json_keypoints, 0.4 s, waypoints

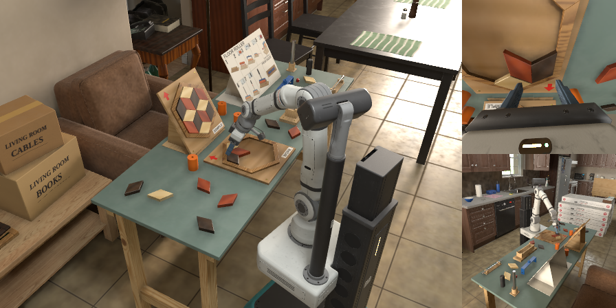R 510 -42 71, 36 12 -92, -33 94 -1, 68. Base. Camera -551 1069 1179, 56 -58 -60, -72 -69 0
{"arm": {"points": [466.6, -57.3, 182.0, 524.9, -84.1, 71.4, 495.5, -0.9, 70.9]}, "base": [0.0, 0.0, 0.000]}

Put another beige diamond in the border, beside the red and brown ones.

{"arm": {"points": [473.6, 91.4, 184.9, 538.3, 93.4, 74.6, 475.9, 155.7, 74.4]}}
